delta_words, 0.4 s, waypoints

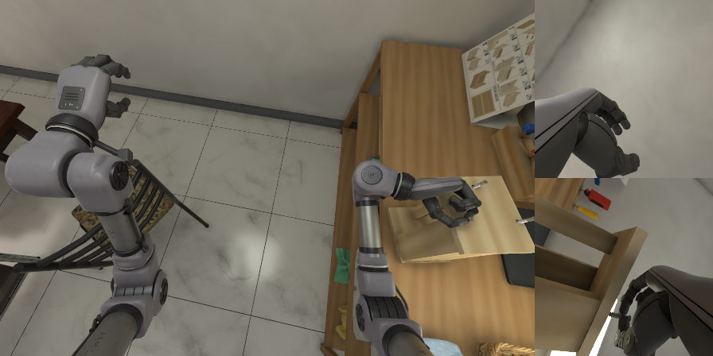R 434 492 117, 55 5 -84, 80 -33 50, 0, tips 16 37 108, 21 53 109, 5 44 67, -12 41 60, -27 38 55. L -293 358 360, -4 67 74, -9 74 -67, 36, tips 15 -21 124, 23 -72 125, 5 -73 125, -13 -72 122, -34 -74 110. Base. Head 0 66. Camera 1570, 0 91 41, 100 0 0

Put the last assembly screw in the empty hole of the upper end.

R down 3t500502498i500498499m500499499r500500500l500500500 L right 0 tipaway 0 close 1t500500500i500500500m500499499r500500500l500500500
